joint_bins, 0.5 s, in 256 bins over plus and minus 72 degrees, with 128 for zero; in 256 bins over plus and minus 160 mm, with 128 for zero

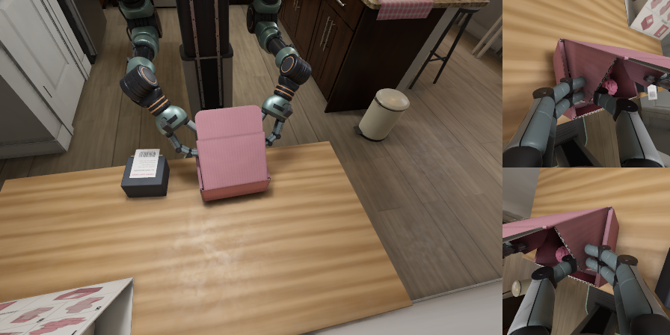R joints -27 -7 122 29 -68 77, 375 -100 926, 46 50 -73, 20 -86 -47, 0, tips 0 -11 146, 12 6 145, -12 6 146. L joints -26 -6 121 30 -69 76, 377 97 926, 46 -51 -73, -22 -86 47, 0, tips 0 8 146, 12 -8 146, -12 -9 146. Torso joints 851. Base. Camera 868 -95 1506, -56 19 -81, 24 97 6

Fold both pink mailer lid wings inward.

131 128 131 125 118 135 0 128 128 128 128 128 128 128 128 128 131 127 131 125 117 135 0 128 128 128 128 128 128 128 128 128 128 128 128 128
